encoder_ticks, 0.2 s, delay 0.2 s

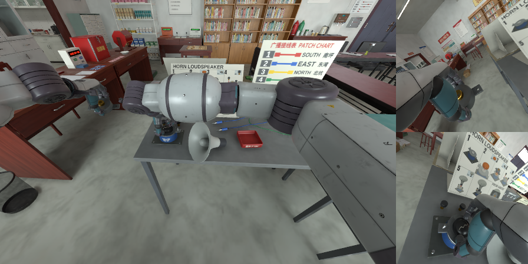R joints 123 2 -94 92 54 -100 111, 720 228 854, 0 0 -100, 93 -38 0, 30, tips 24 23 138, 24 92 139, 9 55 87. L joints 151 86 -115 121 39 -61 67, 720 518 968, 32 16 -93, -89 -30 -36, 68, tips 21 -14 153, 30 -102 155, 6 -102 155. Torso joints 315. Base. Camera 251 12 1273, 74 11 -66, 14 -99 0
3448,2066,981,3093,2664,909,3306,30,24,23,138,24,92,139,9,55,87,3760,3032,739,3426,2491,1349,2810,68,21,-14,153,30,-102,155,6,-102,155,315,0,0,2048

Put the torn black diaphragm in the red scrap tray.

3454,2066,990,3093,2670,901,3300,15,24,30,136,25,85,135,9,55,82,3761,3032,739,3427,2491,1348,2809,52,24,-37,150,29,-87,153,6,-94,154,315,0,0,2048
